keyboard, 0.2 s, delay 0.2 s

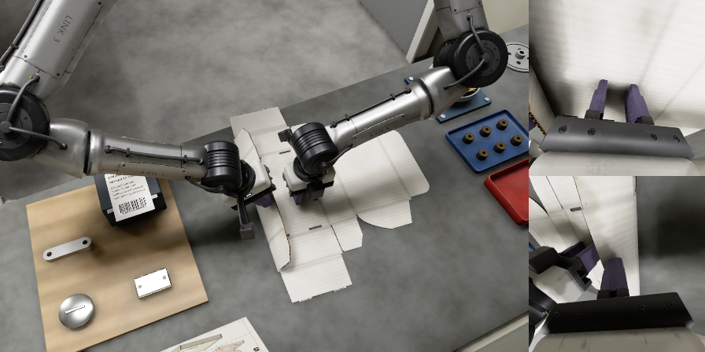R 16 812 446, 46 88 14, -84 48 -26, 0. L 108 852 479, 0 100 0, 96 0 30, 30. Base. Camera 866, 2 85 52, 100 -2 0

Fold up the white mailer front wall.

R> a2 r5 s8 k2 j7 z44 L> x1
